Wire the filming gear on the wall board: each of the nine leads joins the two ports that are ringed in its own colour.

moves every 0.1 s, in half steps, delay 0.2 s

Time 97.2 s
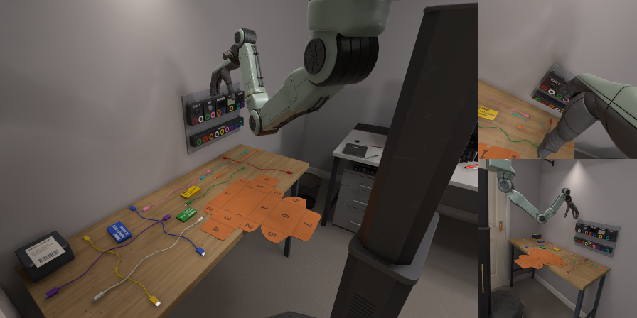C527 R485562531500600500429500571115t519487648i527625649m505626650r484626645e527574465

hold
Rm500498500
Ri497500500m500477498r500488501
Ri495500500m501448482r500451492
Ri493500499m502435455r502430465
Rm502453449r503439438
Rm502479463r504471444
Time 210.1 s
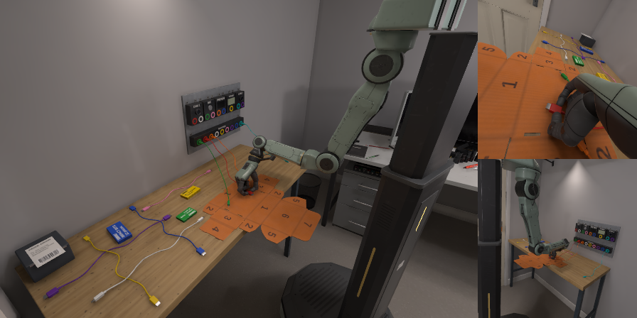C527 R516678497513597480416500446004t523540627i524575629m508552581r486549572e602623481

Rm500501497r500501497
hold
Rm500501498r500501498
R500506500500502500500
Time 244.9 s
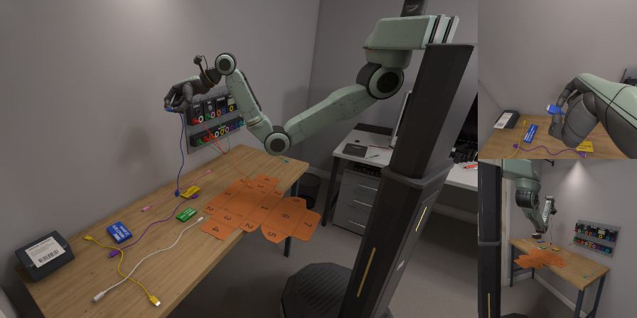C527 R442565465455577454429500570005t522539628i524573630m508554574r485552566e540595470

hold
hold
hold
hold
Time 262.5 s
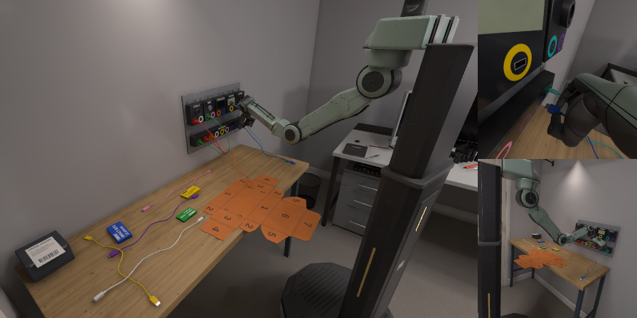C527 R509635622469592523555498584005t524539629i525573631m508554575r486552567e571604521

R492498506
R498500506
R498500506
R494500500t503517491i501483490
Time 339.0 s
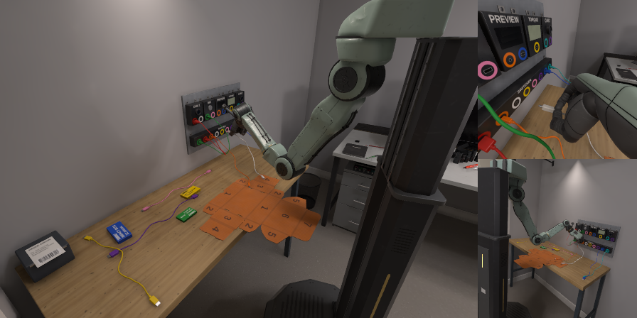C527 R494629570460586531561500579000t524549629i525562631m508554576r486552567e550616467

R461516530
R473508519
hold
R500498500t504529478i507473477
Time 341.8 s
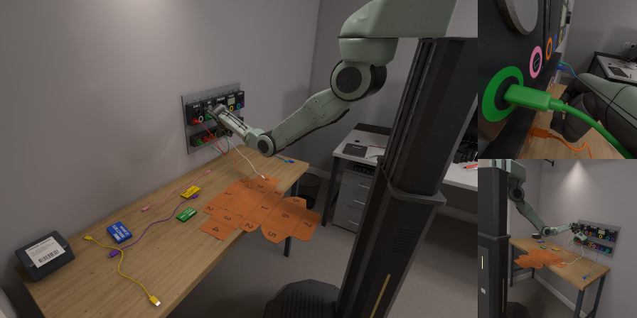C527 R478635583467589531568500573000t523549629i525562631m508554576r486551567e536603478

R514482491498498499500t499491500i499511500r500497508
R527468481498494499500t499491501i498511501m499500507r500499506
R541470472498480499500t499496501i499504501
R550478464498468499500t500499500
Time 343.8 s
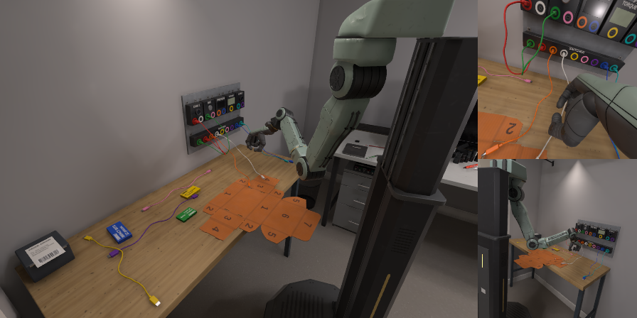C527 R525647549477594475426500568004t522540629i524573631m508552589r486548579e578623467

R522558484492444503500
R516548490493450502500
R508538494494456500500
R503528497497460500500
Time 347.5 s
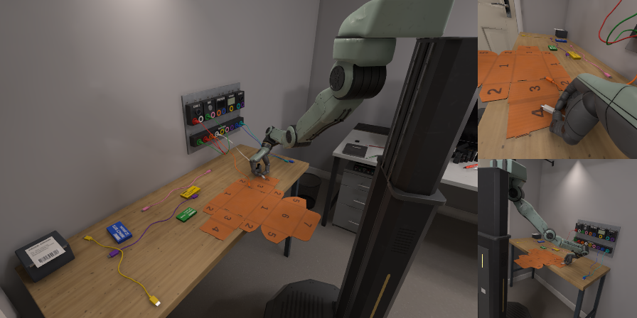C527 R536677538515590459407500464000t523545629i524566632m508552585r486549576e570601497

R495466509t504526483i507473478m500500496r500500497
R496468507t503524485i506475480m500500496r500501497
R499478504t503521487i505477483r500501497
Rt502517490i504480486m500500497r500501497
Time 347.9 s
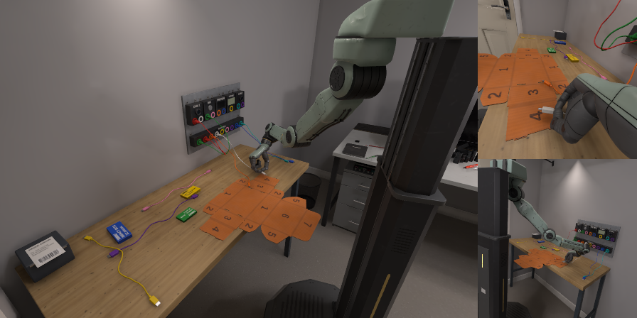C527 R535670540515590459407500464000t523550627i525564632m508553580r486549572e570601497

R500500500498500499500t502514493i504483489m501500497r500501497
R500500500t501512493i503485489m501500497r500501497
Rt501513493m500501497
Rr500502499
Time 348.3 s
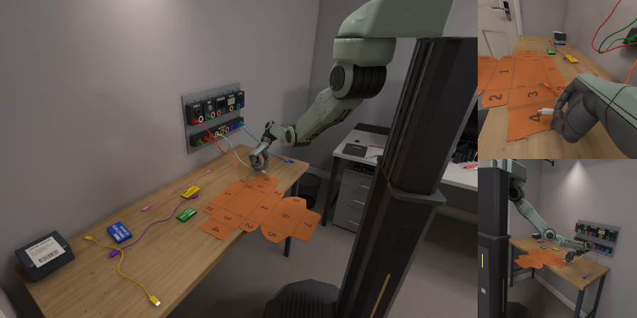C527 R535670540516589458407500464000t523549628i525564632m509553577r486550568e570601497

Ri503484489
Rm500501500
hold
hold
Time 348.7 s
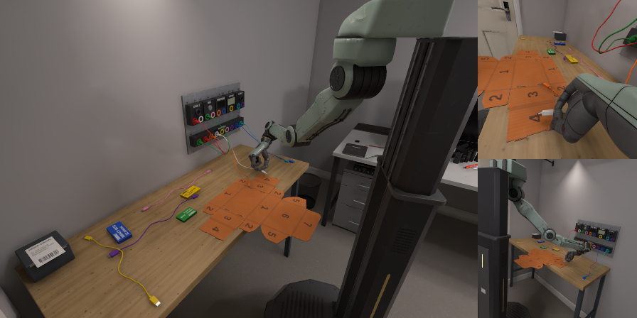C527 R535669540516589458407500464000t523549628i526564632m508554575r486552567e570601497

Rm500500501
hold
hold
hold
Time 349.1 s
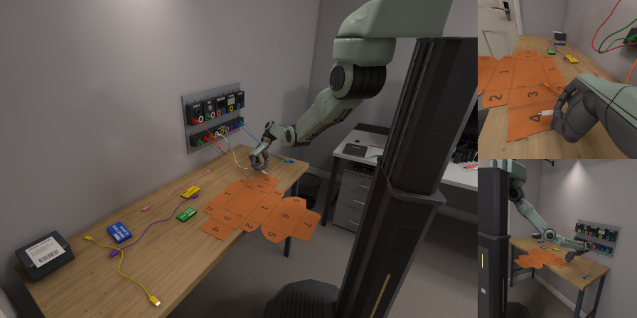C527 R535669540516589458407500464000t523549628i526564632m508554576r486552567e570601497

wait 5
R499492504500512500500
R498482509500524500500
R498476511500530500500
R498472511500536500500
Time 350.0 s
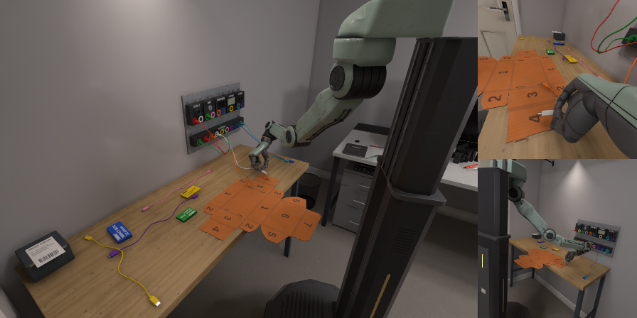C527 R534668541513589457405500470000t523549628i526564632m508554576r486552567e571603495

R492468509502540501500
R486464507503544500500t502516490i503481486
R480460501506544500500t503519488i504479484
R473458495506542500500t503521486i505477481
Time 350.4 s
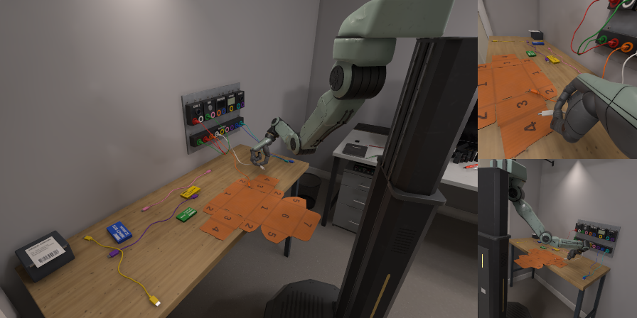C527 R532662543501590456400500498000t523549628i526564632m508554576r486552567e576611487

R470456492506544500500t504525482i506473477
R467454492507548498500t505528480i507471475
R467452492507550498500
R464448493507554498500
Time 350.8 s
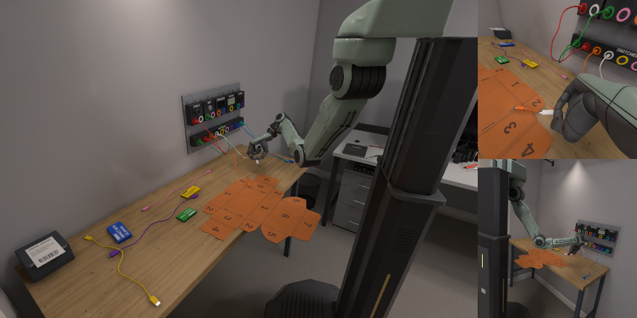C527 R526652542488592463405500532000t523550628i525564632m508554576r486552567e577619474

R461444493507556495500
R460444492504556495500
R458446493503556497500i507471474
R457444495503556497500
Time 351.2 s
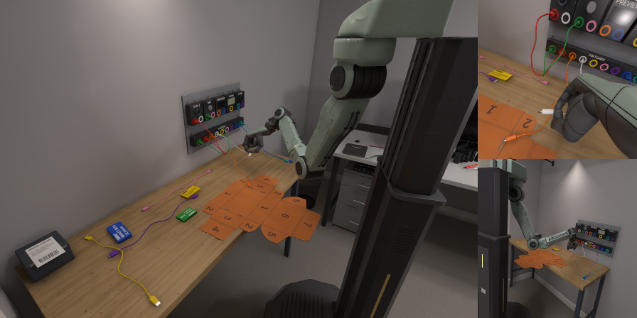C527 R517640541478594475427500568000t523550628i525564632m508554576r486552567e575625462

R453444496500556500500
R450444499499554504500
R449444501500556506500
R446446501499556507500
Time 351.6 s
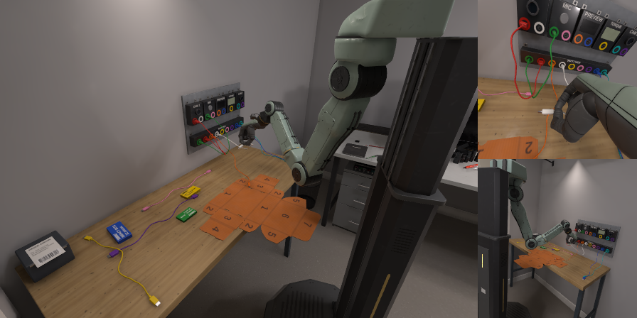C527 R507628541470595487462500593000t523550628i525564632m508554576r486552567e568625458

R446446501498554509500
R445444502501556508500
R445446502501556508500
R445448502501554508500
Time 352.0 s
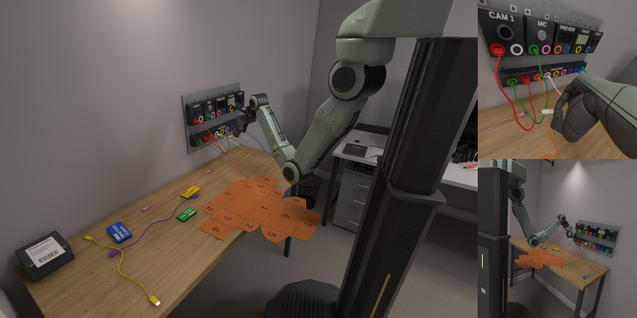C527 R495615542462592502504500600000t523550628i525564632m508554576r486552567e556621460

R444452507502552507500
R439464516503548505500
R438478526503542503500
R441492534502534501500
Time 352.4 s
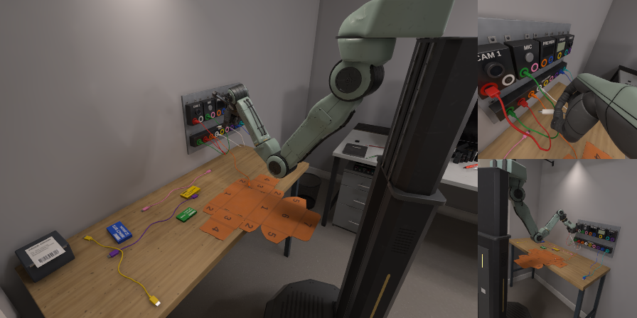C527 R483604544460590519544500590000t523550628i525564632m508554576r486552567e540613463

R449502535500526500500
R457506531500518500500
R468504525502512501500
R485502511502506501500
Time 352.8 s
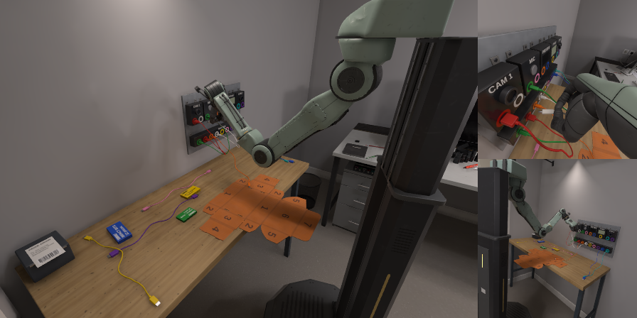C527 R470603551466589529565500576000t523550628i525564632m508554576r486552567e528603468

R497500500i507471475
Rt504524484i506474479m500500499r500500499
R500498500t503520486i505477482m500501497r500501498
Rt502516490i504480486r500501497
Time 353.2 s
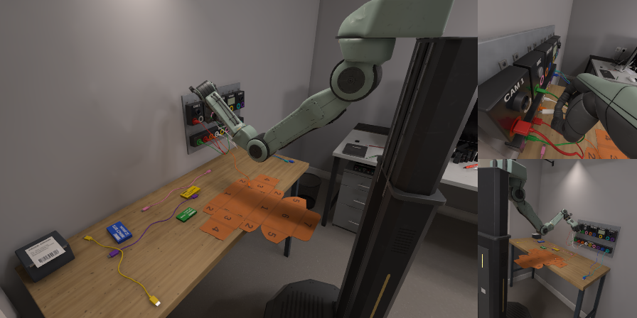C527 R467603553467589531568500574000t523550628i525564632m508554576r486552567e526602468

Rt502513492i503484488r500500499
Rm500500501
Rm500499502r500500501
hold
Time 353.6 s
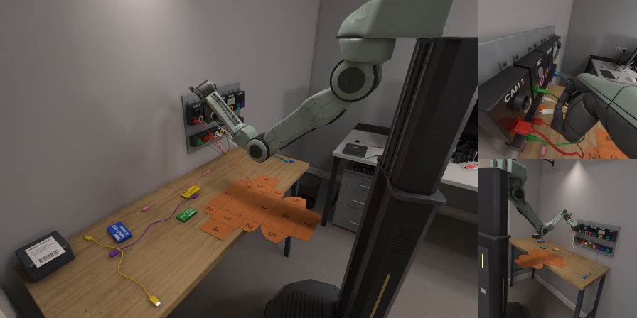C527 R467603554466589531568500574000t523550628i526564633m508555573r486552565e526602468

Rr500500501
R500500500502504501500m500500501
R496500502505514504500r500499501
R493500502506520505500
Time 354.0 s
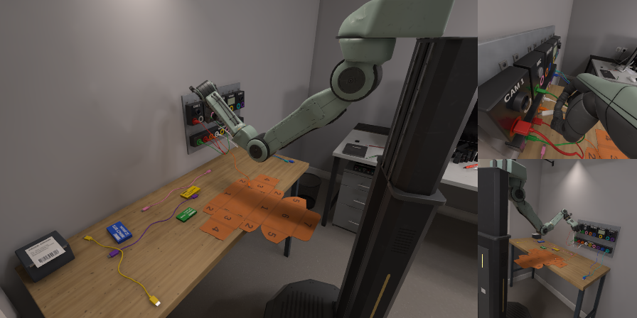C527 R467603554466589531568500573000t523550628i526564633m508554575r486552566e526602468

R492500503508524507500
R492500503509526508500
R492500503510524506500
R493500502507518504500
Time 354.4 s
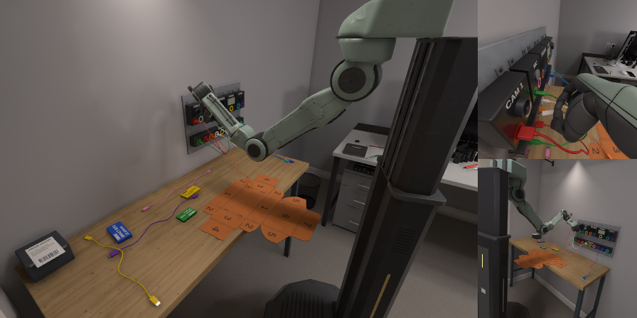C527 R466603555468586541579500562000t523550628i526564633m508554576r486552567e523599467

R497500500503510503500
R500500500
hold
hold
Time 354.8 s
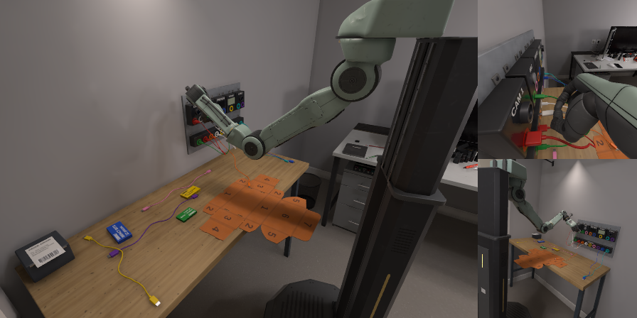C527 R465603555471583548585500552000t523550628i526564633m508554576r486552567e521598467

R497498503
R493496505
R489498506
R488500508
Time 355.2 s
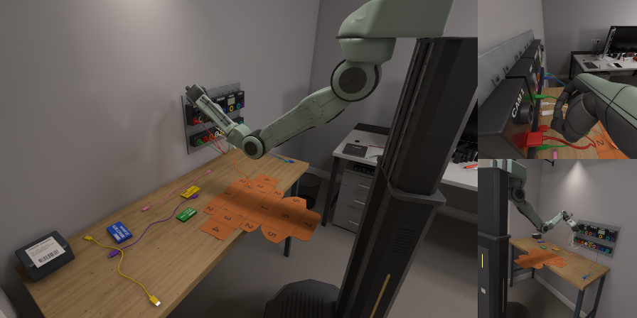C527 R464603556470583548585500552000t523550628i526564633m508554576r486552567e520597467

R488500508
R488498508
R490500505
R492502501
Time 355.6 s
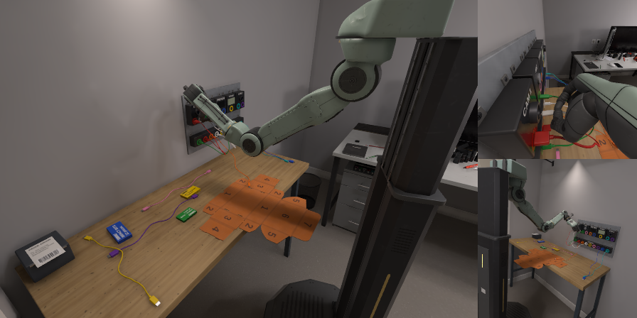C527 R462603558471583548585500552000t523550628i526564633m508554576r486552567e519595468

R487502502t502516490i503481486
R485502508t503519488i504478484
R484500510t504522485i505476481
R481502510t504524483i506474478
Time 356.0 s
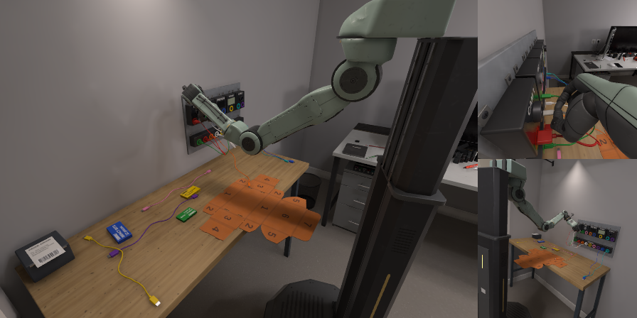C527 R461602558471583548585500552000t522550628i525564632m508554576r486552567e518594469

R480504511t505526481i507472476
R478504513t506527479i508470474
hold
hold
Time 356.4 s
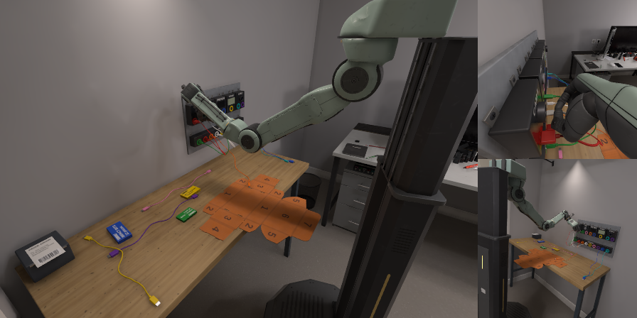C527 R460602559471583548585500552000t522551628i525564632m508554576r486552567e517592470

R492502506t505526480i507470475
R503500500500500500500t504518486i506478482m500500502r500499503
R504500498t501502496i501495493m500498508r500499506
R505496497t500489501i499508498m500497509r500497511
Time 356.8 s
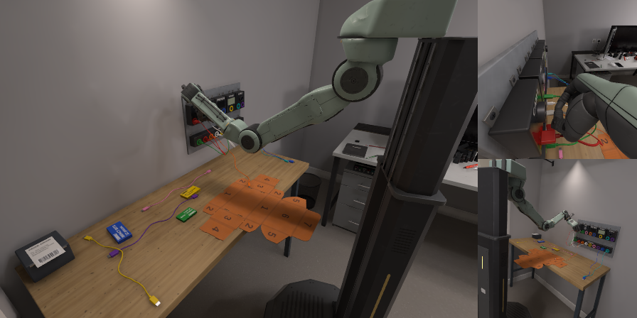C527 R460602559470583548585501552000t522551628i525564632m508554576r486551568e517593469

R513482488498496499500t500487502i499511499m500499510r500498509
R524470481498490499500t500488502i498511501r500499506
R534476476495476496500t500495501i499505501m500501504r500500503
R542488473494464495500t500499500m500500502
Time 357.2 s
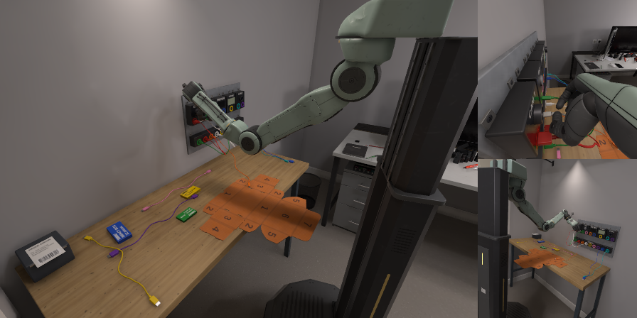C527 R462598556469583546583501555005t522539629i524574631m508552587r486548578e519595468

R547492470492456493500i500499500
R550492467492450491500
R553492464494446489500
R554494459494444489500
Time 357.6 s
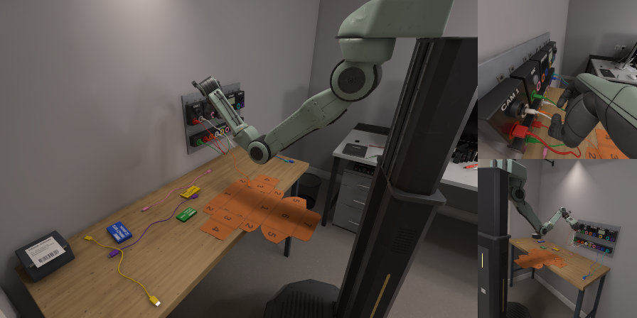C527 R472596549461587530561500579007t522538629i524575631m508552589r486548580e530606466

R546498450494444489500
R528508431496446489500
R507520413498450490500
R488528404498456493500
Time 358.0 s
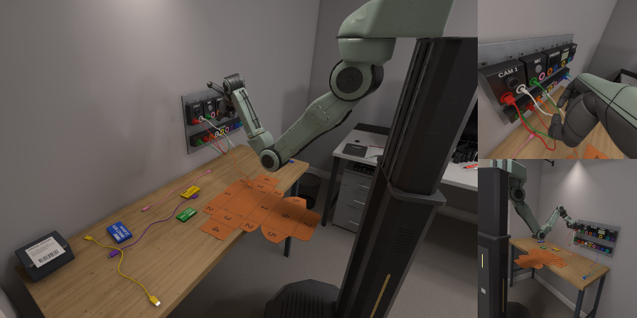C527 R482596536460591510523499597006t522538629i524574631m508552589r486548580e541613464

R476532402498462496500
R472536404498466496500
R471536406498468496500
R471534406498468496500
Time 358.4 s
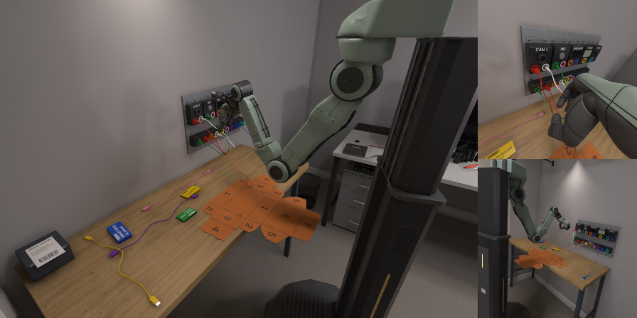C527 R478603515463593498493499600006t522538629i524574631m508552589r486548580e547620454

R472534404498468496500
R470534403498466496500
R472534404500466497500
R472534404500466497500
